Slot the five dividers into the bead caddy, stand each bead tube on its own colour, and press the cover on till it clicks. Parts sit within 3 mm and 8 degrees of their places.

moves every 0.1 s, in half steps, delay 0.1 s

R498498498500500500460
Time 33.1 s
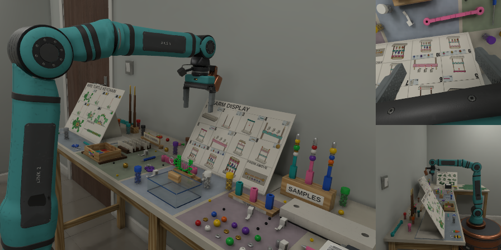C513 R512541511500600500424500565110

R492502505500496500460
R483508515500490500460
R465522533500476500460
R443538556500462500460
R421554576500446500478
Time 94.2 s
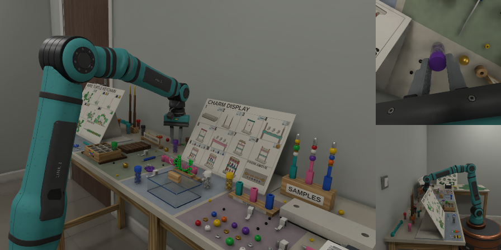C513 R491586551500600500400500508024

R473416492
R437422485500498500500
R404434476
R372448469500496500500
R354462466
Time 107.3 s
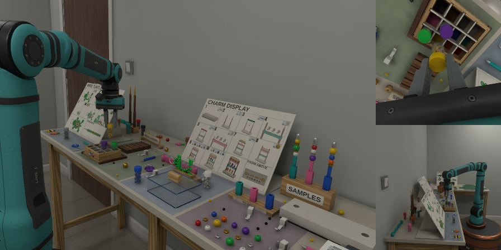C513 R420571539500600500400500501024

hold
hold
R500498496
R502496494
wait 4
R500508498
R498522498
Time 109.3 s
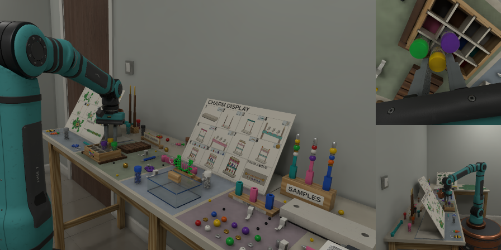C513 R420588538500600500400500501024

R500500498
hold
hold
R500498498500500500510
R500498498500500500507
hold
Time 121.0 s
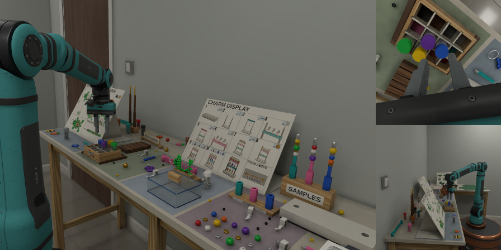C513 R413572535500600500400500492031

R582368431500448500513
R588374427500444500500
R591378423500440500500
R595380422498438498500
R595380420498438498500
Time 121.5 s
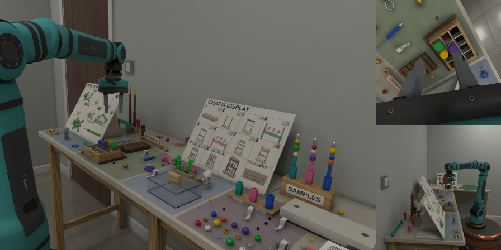C513 R431546521499600501411500454044

R597382420498438498500
R595384420498438500500
R591392423498442500500
R582402431498448500500
R565426447498460498500
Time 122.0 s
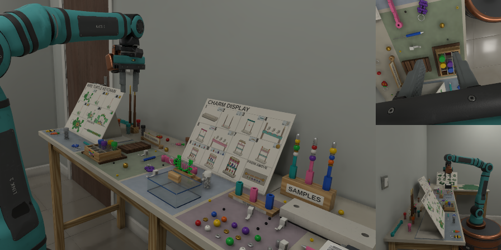C513 R450523505499600500438500422044

R545448462500472498500
R524472480500484498500
hold
R502494496
hold
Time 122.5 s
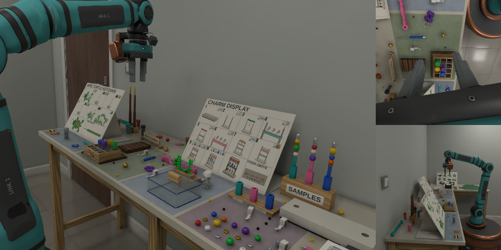C513 R456517501500600500448500414044

hold
B500501500
B500505500
B500510500
B499516499
B499522499
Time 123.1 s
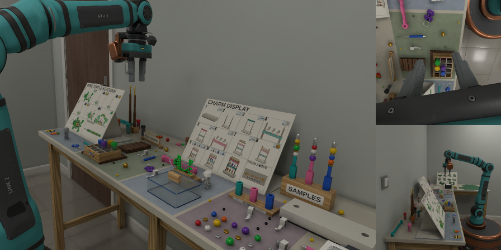C513 R453517503500600500448500414044

B499528499
B499533499
B498538498
B498544498
B498549498
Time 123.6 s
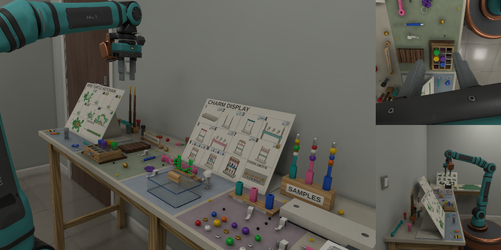C513 R440517513500600500448500415044

B498553498
B498557497
B498561497
B498565497
B498568498
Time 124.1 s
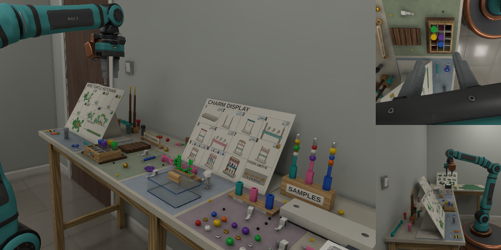C513 R419517531500600500447500415044

B498571497
B497574497
B497576497
B497578497
B497579496
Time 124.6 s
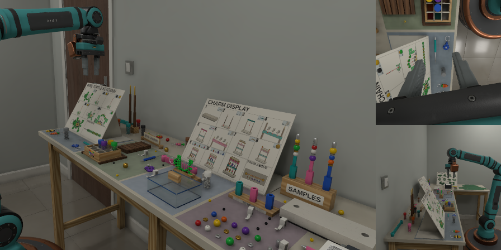C513 R391517554500600500446500416044

B497581496
B497581497
B497581497
B497581497
B498581496
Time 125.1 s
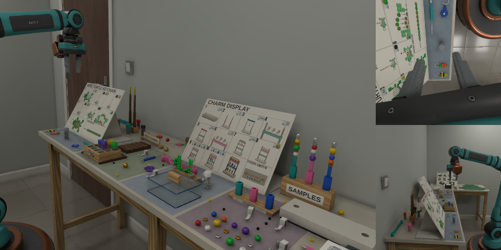C513 R362517579500600500445500416044

B498579497
B498577497
B497576497
B497574496
B497571497
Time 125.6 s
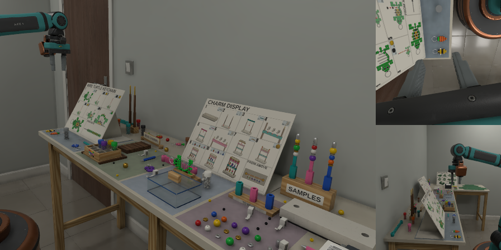C513 R334517604500600500444500417044

B498567497
B498564498
B498561497
B497557498
B498552498
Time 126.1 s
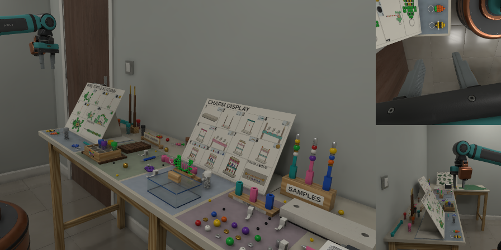C513 R311517625500600500443500418044

B498547498
B499542498
B499537498
B499532499
B499527499
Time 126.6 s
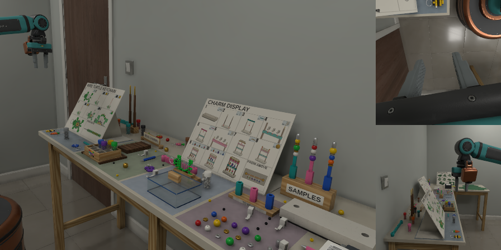C513 R296517638500600500443500418044

B499521499
B499515499
B500509500
B500505499
B501504496
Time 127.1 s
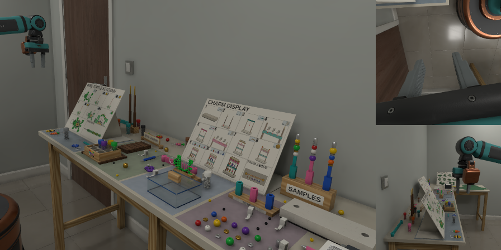C513 R291517643500600500443500418044

B503508490
B506515483
B508522475
B511528467
B513533460
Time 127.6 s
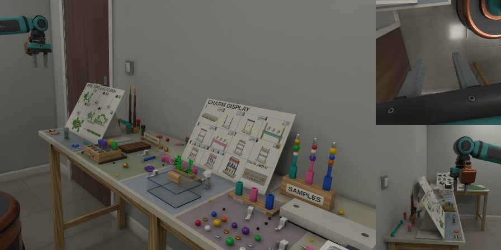C513 R294517645500600500437500422044

B516539454
B518544448
B520549442
B522553436
B524557431
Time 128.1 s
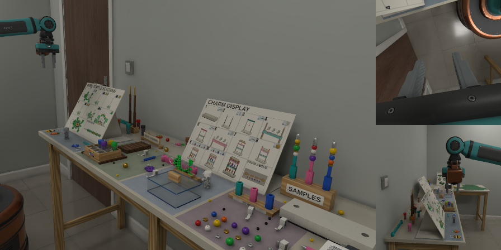C513 R304517653500600500424500435044

B527561427
B528564423
B530567419
B530569416
B531571415
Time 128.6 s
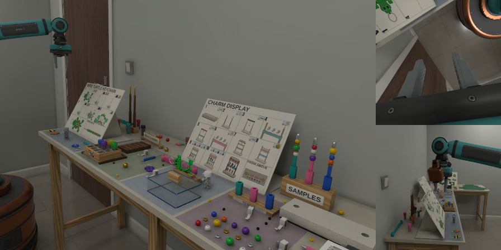C513 R320517660500600500409500458044

B532572413
B533573412
B533573412
B532573413
B532572413
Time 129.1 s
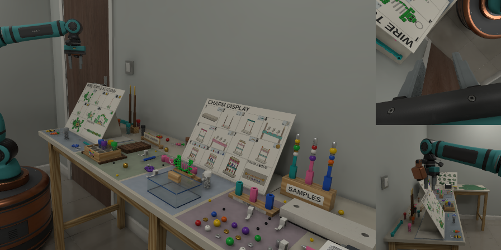C513 R340517663500600500401500487044

B531571415
B531568417
B529566420
B528563424
B526560428
